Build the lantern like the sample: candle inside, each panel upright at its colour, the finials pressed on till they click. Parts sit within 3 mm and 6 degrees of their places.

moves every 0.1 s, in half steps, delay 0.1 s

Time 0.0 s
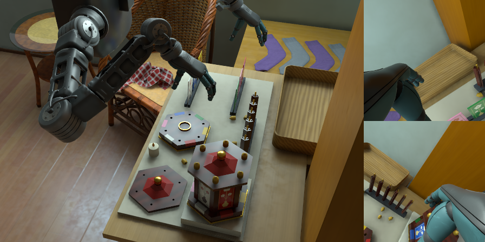C543 R505702502500600500596500473096t515488623i521606624m504606625r487607622e416695461 L559717595500600500404500528096t515512623i521394624m504394625r487393622e523702687

hold
R507504489500492500500
R518508474500478500500
R536526455500462500500
R554550441500446500500
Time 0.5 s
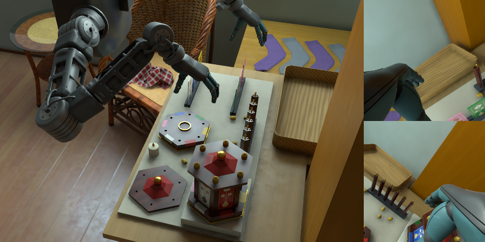C543 R508703498500600501599500485096t515488623i521606624m504606625r487607622e414695461 L559717595500600500404500528096t515512623i521394624m504394625r487393622e523702687

R557564443498444500500
R550564458498452498500
R534546477498468498500
R515522491
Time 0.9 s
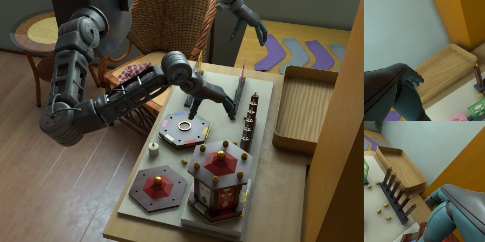C543 R519716488500600500598500522096t515488623i521606624m504606625r487607622e414701462 L559717595500600500404500528096t515512623i521394624m504394625r487393622e523702687

hold
R498500500500500500500
hold
hold
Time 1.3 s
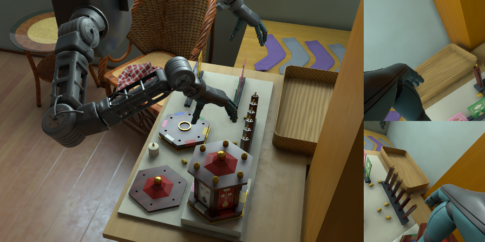C543 R520718487500600500597500525096t515488623i521606624m504606625r487607622e415703463 L559717595500600500404500528096t515512623i521394624m504394625r487393622e523702687

R500496500 L500496500
R500488500e502490500 L500488500e500488500
R500478500e500478500 L500478500e500476500
R500466500e500466500 L500468500e500466500
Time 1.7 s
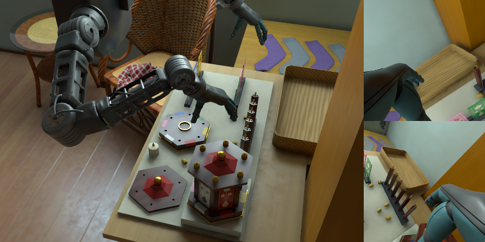C543 R520716487500600500597500525096t515488623i521606624m504606625r487607622e416702463 L559715595500600500404500528096t515512623i521394624m504394625r487393622e523701687

R500458500e502462500 L500460500e500462500
R500450500e504458500 L500450500e502456498
R500452500e504458500 L500450500e502456498
R500458500e502458500 L500456500e500460498
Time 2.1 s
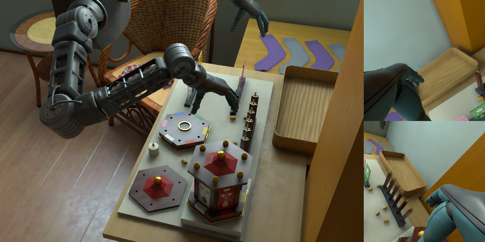C543 R520706487500600500597500525096t515488623i521606624m504606625r487607622e416694463 L559706595500600500404500528096t515512623i521394624m504394625r487393622e523692687

R500460500e500458500 L500462500e500460500
R500460500e502460500 L500460500e500460500
R500462500e500460500 L500462500e500460500
R500464500e500460500 L500464500e500462500
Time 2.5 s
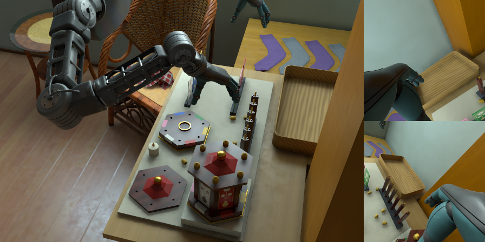C543 R520697487500600500597500525096t515488623i521606624m504606625r487607622e416685463 L559697595500600500404500528096t515512623i521394624m504394625r487393622e523683687

R500464500e500462500 L500464500e500464500
R500460500e502464500 L500460500e500462500
R500462500e502462500 L500462500e500462500
R500464500e500462500 L500464500e500462500
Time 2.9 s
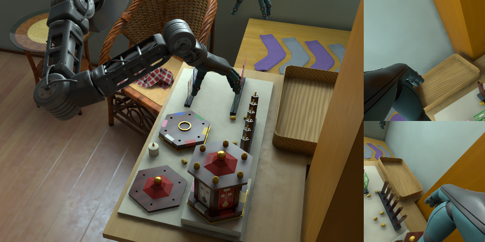C543 R520689487500600500597500524096t515488623i521606624m504606625r487607622e416677463 L559688595500600500404500528096t515512623i521394624m504394625r487393622e523675687

R500462500e500462500 L500464500e500464500
R500464500e500462500 L500464500e500464500
R500464500e500464500 L500464500e500464500
R500464500e502464500 L500464500e500464500
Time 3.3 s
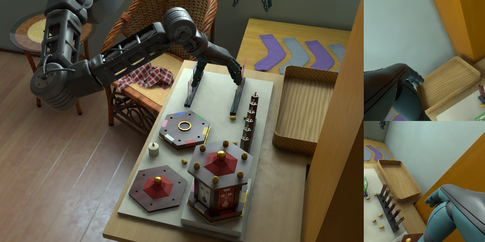C543 R520681487500600500597500524096t515488623i521606624m504606625r487607622e416668463 L559681595500600500404500528096t515512623i521394624m504394625r487393622e523667687

R500466500e500464500 L500466500e500464500
R500468500e500466500 L500466500e500466500
R500466500e502466500 L500466500e500466500
R500466500e502466500 L500466500e500466500
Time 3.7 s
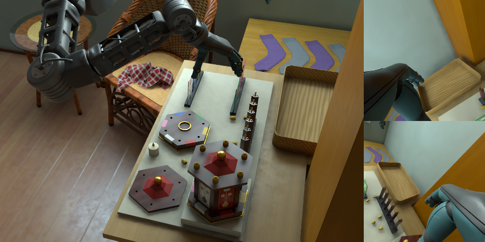C543 R520673487500600500597500525096t515488623i521606624m504606625r487607622e416661463 L559673595500600500404500528096t515512623i521394624m504394625r487393622e523659687

R500470500e498466502 L500472500e498468502
R500480500e496470502 L500482500e496472504
Re498486502 L500492500
hold
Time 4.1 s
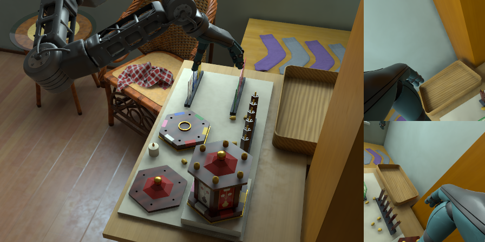C543 R520668487500600500597500524096t515488623i521606624m504606625r487607622e416654463 L559668595500600500404500528096t515512623i521394624m504394625r487393622e523652687

hold
hold
hold
hold
B500500494
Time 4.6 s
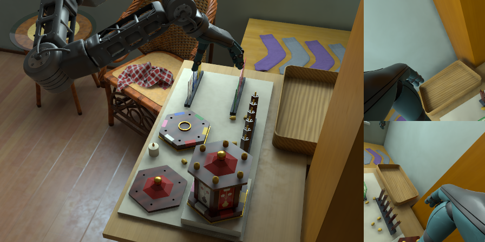C543 R520668487500600500597500525096t515488623i521606624m504606625r487607622e416654463 L559668595500600500404500528096t515512623i521394624m504394625r487393622e523652687

B499500483
B498500470
B497500458
L500500500 B496500448
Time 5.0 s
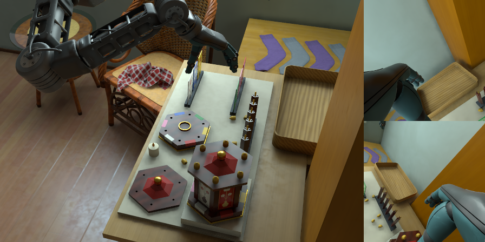C543 R514668483500600500598500520096t515488623i521606624m504606625r487607622e409654464 L558668588500600500405500532096t515512623i521394624m504394625r487393622e526652682

B495500439
B495499432
B495499427
B495499424
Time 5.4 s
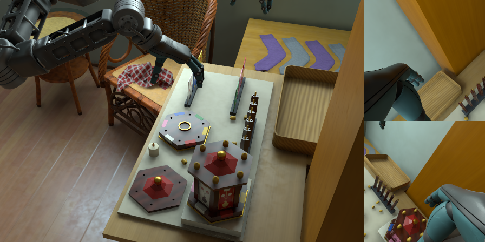C543 R490668469500600500600500502096t515488623i521606624m504606625r487607622e382654469 L552668565500600500413500549096t515512623i521394624m504394625r487393622e537652663

B495498424
B495498425
B495498428
B496498433
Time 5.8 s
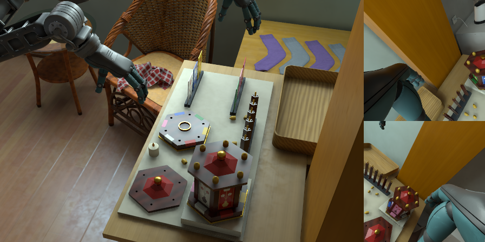C543 R455668457501600500598499479096t515488623i521606624m504606625r487607622e350654482 L537668537500600500426500567096t515512623i521394624m504394625r487393622e545652636

B496498440
B497498449
B498498460
B498499472
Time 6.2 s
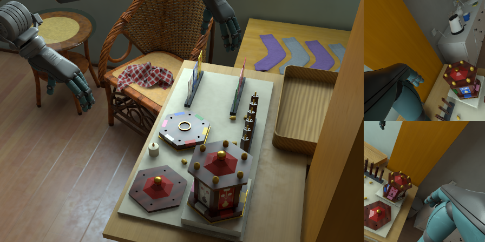C543 R425668454500600500592500461096t515488623i521606624m504606625r487607622e327654497 L521668517500600500440500580096t515512623i521394624m504394625r487393622e547652612

B499500484
hold
hold
hold
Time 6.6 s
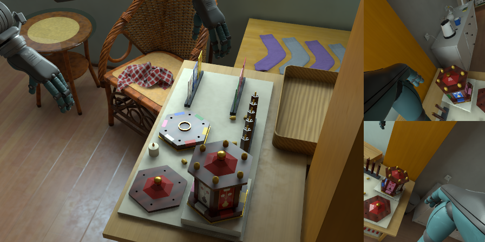C543 R416668454500600500590500456096t515488623i521606624m504606625r487607622e320654503 L515668511500600500444500583096t515512623i521394624m504394625r487393622e547652605

hold
hold
hold
hold
Li501500500m501500500r500516501
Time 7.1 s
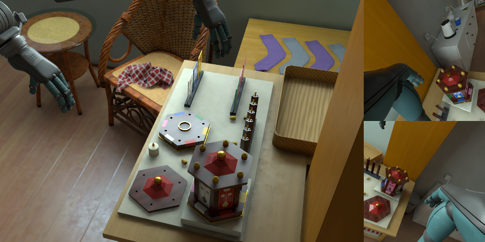C543 R416668454500600500590500456096t515488623i521606624m504606625r487607622e321654503 L515668511500600500444500583096t515512623i521394624m504394625r487393622e547652605

R500500500 Li502500500r500544493
Li502500500m502500500r502562465
Lr503547448
Lr502519458
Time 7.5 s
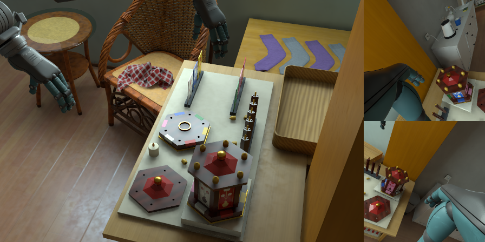C543 R416668454500600500590500456096t515488623i521606624m504606625r487607622e321654503 L515668511500600500444500583096t515512623i523395624m506394625r489451600e547652605

Lr501503481
Lr500501493
L500502500t500497501i501504501m500504500r500500496
L494520501500512500500t500488501i501515501m500512500
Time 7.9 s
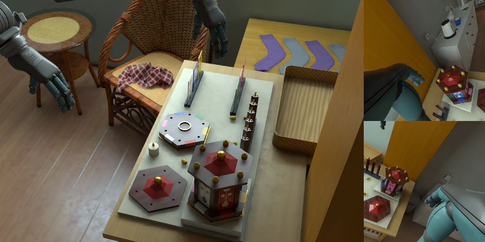C543 R416668454500600500590500456096t515488623i521606624m504606625r487607622e321654503 L515668511500600500444500583096t515512623i523395624m506394625r490461568e547652605

L486546503500526500500m500512500
L476576504500540500500t500488500i500511500m500512500
L466600503500552500500t500489500i500511500m500512500
L457614504500556500500t500488500i500505500m500512500
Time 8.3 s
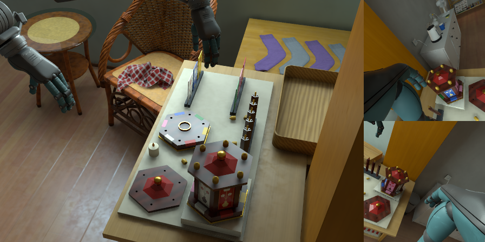C543 R416668454500600500590500456096t515488623i521606624m504606625r487607622e321654503 L512680512500600500464500593073t515498624i524411626m506409625r490460567e547656610

L453614506498554502500t500494500i500504500m500505500
L449612505498552502500t500496500i500503500m500504500e492530527
L447612503498550500500t500493500i499505500m500504500r500500499
L445610503496548500500t500499500i500502500m500502500
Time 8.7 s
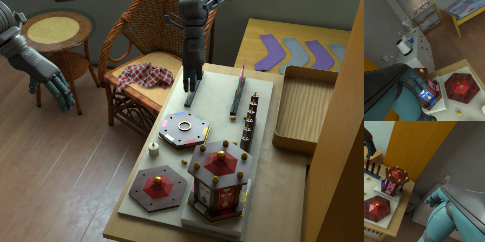C543 R416668454500600500590500456096t515488623i521606624m504606625r487607622e321654503 L501705512500600499505501600056t515489624i524418626m506418625r490460567e545664618

L441610505496544502500t499500500
L439608505496538502500t500502500
L438606502496534502500
L436604502496524502500
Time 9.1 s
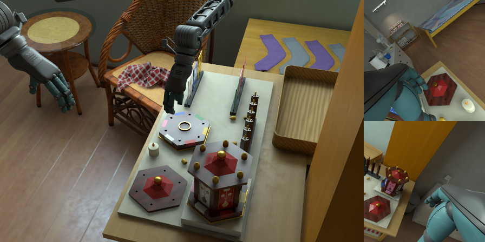C543 R416668454500600500590500456096t515488623i521606624m504606625r487607622e321654503 L488729513499600497535503593054t515488624i524419626m506419625r490460566e541672617

L436604502496512502500
L440606503498504502500e457548484
L446604501498502502500
L462588501
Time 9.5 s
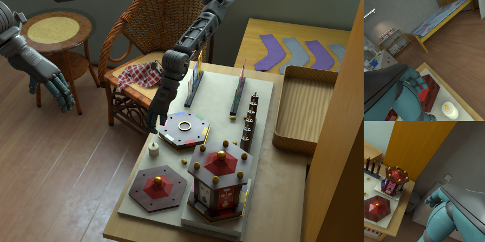C543 R416668454500600500590500456096t515488623i521606624m504606625r487607622e321654503 L475752513497600495544506590054t515488624i524419626m506419625r490460566e532682614

L476570502498500502500
L492540501
L500514500
hold
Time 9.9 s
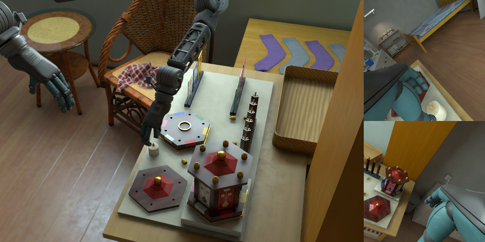C543 R416668454500600500590500456096t515488623i521606624m504606625r487607622e321654503 L470764513496600494544507590054t515488624i524419626m506419625r490460566e525688612

hold
L502502496500500498500
L505508494498500498500
L503510494
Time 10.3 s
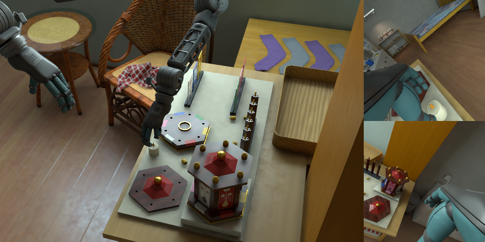C543 R416668454500600500590500456096t515488623i521606624m504606625r487607622e321654503 L471765513497600494544507590054t515488624i524419626m506419625r490460566e525688612

L502510498
L500510500
L500512500
L500522500
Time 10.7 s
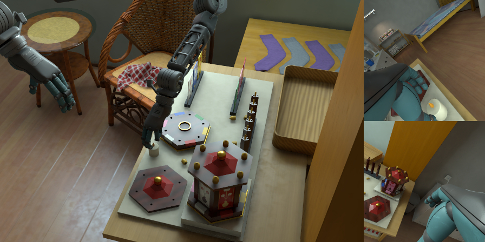C543 R416668454500600500590500456096t515488623i521606624m504606625r487607622e321654503 L471767512497600493544508590054t515488624i524419626m506419625r490460566e524689612

L500530500
L498536502
L500534502
L500522500
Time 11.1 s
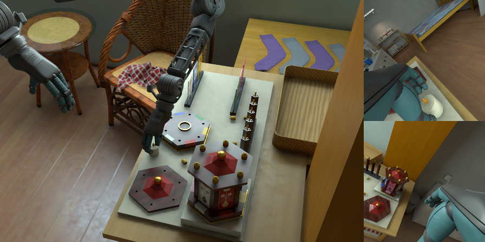C543 R416668454500600500590500456096t515488623i521606624m504606625r487607622e321654503 L471774512497600493544507590054t515488624i524419626m506419625r490460566e522691611

hold
L500500500
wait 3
L500502498500498500500t500495500i500505500m500505500
hold
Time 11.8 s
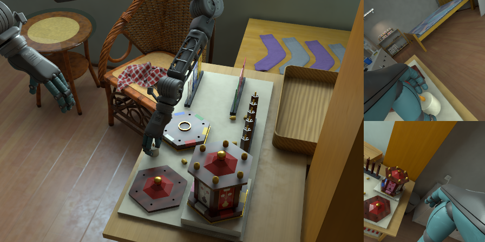C543 R416668454500600500590500456096t515488623i521606624m504606625r487607622e321654503 L471776512497600493544508590054t515488624i524419626m506419625r490460566e521691610

L500502500t500495500i500505500m500505500
Lt500496500i500506500m500505500
Lt500496500i500506500m500505500
Lt500496500i500506500m500505500
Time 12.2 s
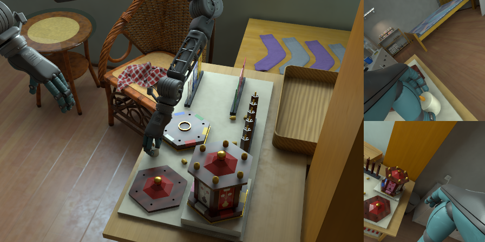C543 R416668454500600500590500456096t515488623i521606624m504606625r487607622e321654503 L471776512497600493543508590042t515482624i524425626m506425625r490460566e520692610

Lt500496500i500506500m500505500
Lt500496500i500506500m500505500
Lt499500500i500501500m500505500
Lt500492499i499504499m500503499
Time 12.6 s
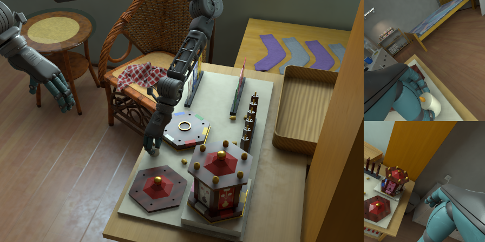C543 R416668454500600500590500456096t515488623i521606624m504606625r487607622e321654503 L471776512497600493543508590033t515480625i524432626m506431626r490460566e520692610

Lt501483496i499508497m500506497r500500497
L500500500t502476494i498511497m500509496
L500488500r500500497
L502476500t502477494i498512497m500510497r500500497
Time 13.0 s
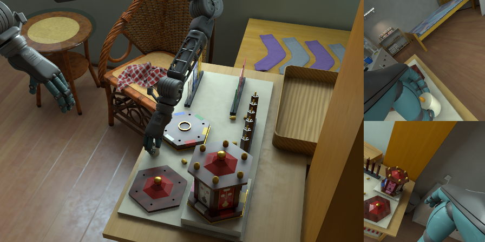C543 R416668454500600500590500456096t515488623i521606624m504606625r487607622e321654503 L471776512497600493543507590031t515478624i524432625m506432625r490460563e520692610

L509464507
L519458516r500500497
L539452536
L557450553r500499497
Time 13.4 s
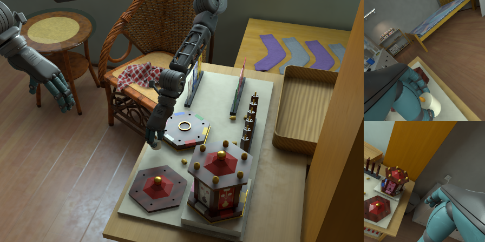C543 R416668454500600500590500456096t515488623i521606624m504606625r487607622e321654503 L474768515498600493543508590030t515478624i524433625m506432625r490460560e524689614

L570456567
L574466571e559442564
L572482571r500499498e549442561
L568496566
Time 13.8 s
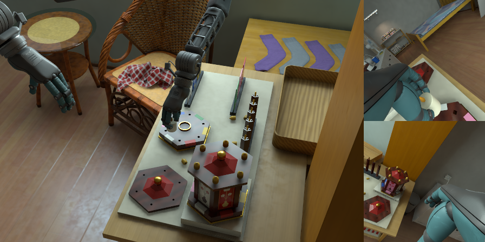C543 R416668454500600500590500456096t515488623i521606624m504606625r487607622e321654503 L489759529498600492543508590030t515478624i524433625m506432625r490459557e537679627

L551508553
L533512533502500500500
L517510514
hold
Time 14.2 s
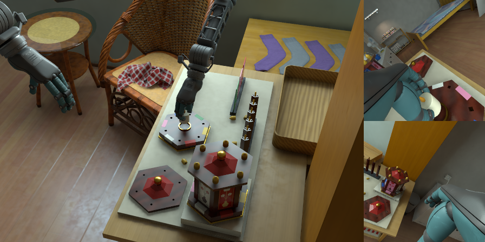C543 R416668454500600500590500456096t515488623i521606624m504606625r487607622e321654503 L499760539498600493543507590030t515478624i524433625m506432625r490458556e542672637

hold
hold
L498510502498500498500
L496520502
L496524502
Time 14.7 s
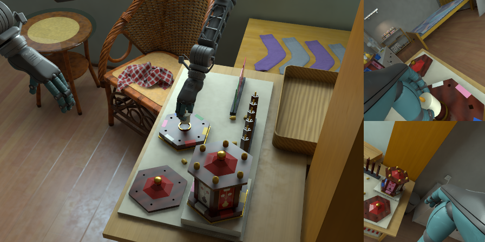C543 R416668454500600500590500456096t515488623i521606624m504606625r487607622e321654503 L500761539498600493543507590030t515478624i524433625m506432625r490458556e542672637

L500524498
L500526500
L500524500
L500514500
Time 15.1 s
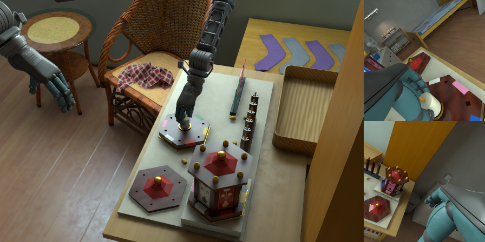C543 R416668454500600500590500456096t515488623i521606624m504606625r487607622e321654503 L499767539498600493543507590030t515478624i524433625m506432625r490458556e540674636

L500504500
hold
hold
L500502500t501488498i499506499m500505498
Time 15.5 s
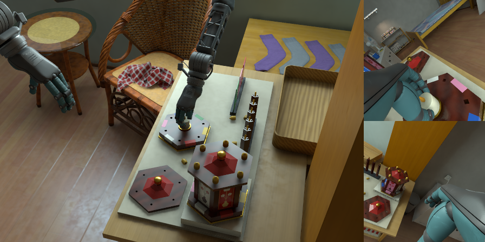C543 R416668454500600500590500456096t515488623i521606624m504606625r487607622e321654503 L499769539498600493543507590030t515478624i524433625m506432625r490458556e540675635

Lt501500500i500500501m500501500
Lt500502500i500498500m500498500
Lt500504500i500496500m500496500
Lt500509500i500488499m500488500r500501502
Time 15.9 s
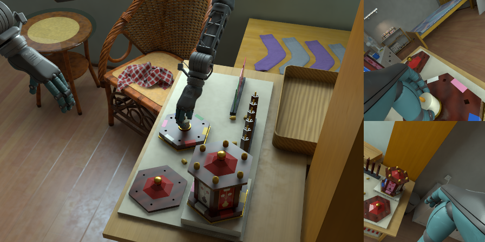C543 R416668454500600500590500456096t515488623i521606624m504606625r487607622e321654503 L499769539498600492543507590034t515480625i524431626m506431626r490458556e540675635

Lt500510500i500487500m500487500r500501505
L500500500t500505500i500492500m500492500r500500507
L500498500r500501506
L500482500r500501505
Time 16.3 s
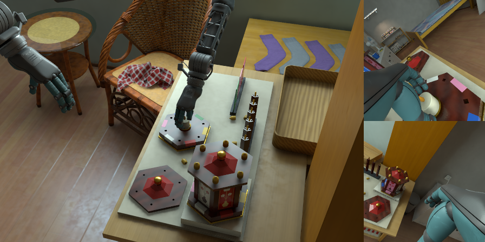C543 R416668454500600500590500456096t515488623i521606624m504606625r487607622e321654503 L499769539499600493543507590055t515489625i524419626m506418626r490459560e540675635

L500466500
L502460500r500500502
L500462500
L500476498
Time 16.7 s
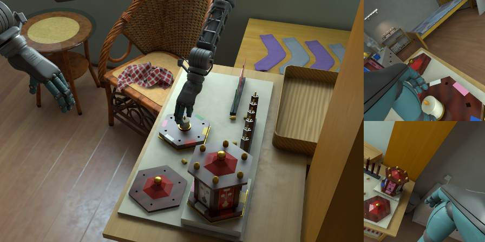C543 R416668454500600500590500456096t515488623i521606624m504606625r487607622e321654503 L499763539499600492543507590055t515488625i524419626m506418626r490460565e541673637

hold
L500500500
hold
L504496502t500494500i500506500m500506500
L518484506500496500500t500488500i500512500m500512500
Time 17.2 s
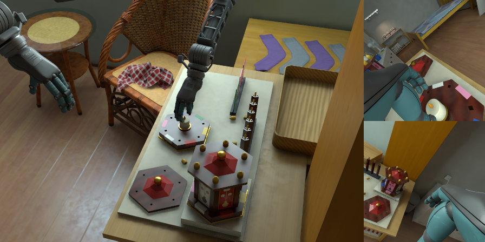C543 R416668454500600500590500456096t515488623i521606624m504606625r487607622e321654503 L499760539499600493543507590055t515488625i524419626m506418626r490460566e542672638

L537470511500494500500t500488500i500513500m500513500
L563454518500492500500t500489500i500512500m500513500
L582444521500490500500t500494500m500506500
L592444522500490500500t500496500m500504500
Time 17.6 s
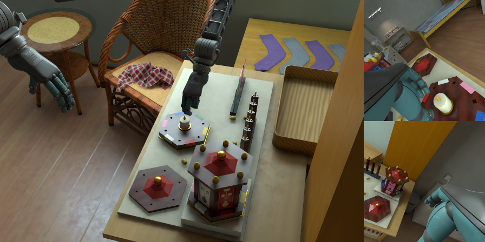C543 R416668454500600500590500456096t515488623i521606624m504606625r487607622e321654503 L507754541499600492539507592028t515475625i524433626m506432626r490460566e545666642

L599448521500490500500t500498499i500503499m500502499
L603454519500490500500t501492498i499505498m500505498r500500499
L607458518500490500500t500498500i500500499m500501500r500500501
L607464516500492500500i500498500
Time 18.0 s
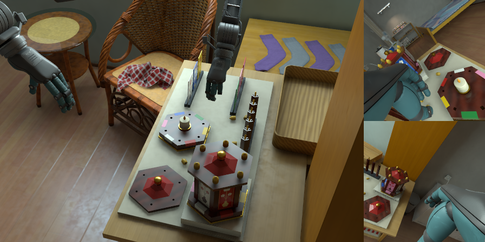C543 R416668454500600500590500456096t515488623i521606624m504606625r487607622e321654503 L528742546500600492532508594017t515470624i524438625m506437625r490460566e549653650

L609472514500494500500r500500501
L610480510498496502500m500499500
L602488507
L580498503498500502500
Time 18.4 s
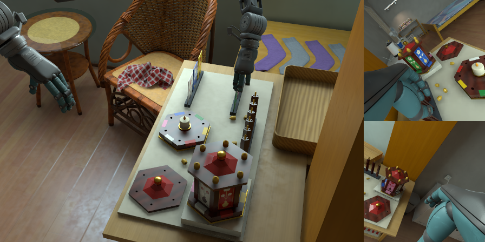C543 R416668454500600500590500456096t515488623i521606624m504606625r487607622e321654503 L552736549499600491528509596018t515470625i524437625m506437625r490460567e549648654

L554506501498500502500
L526506500
L510502501
hold
